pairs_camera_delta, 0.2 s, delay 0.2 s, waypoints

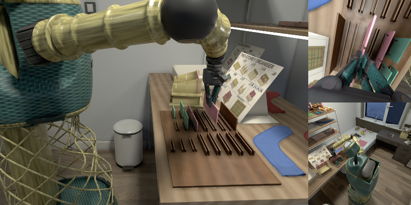R 253 -3 982, 0 93 37, -100 2 -4, 3. Base. Camera 460, 1 -93 -37

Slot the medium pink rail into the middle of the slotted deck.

position x=+1 y=-91 z=-14 rotation rx=-0.4 ry=-0.2 rz=+0.4 grip=-3 | base forward=+0 left=+0 turn_left=+0.0
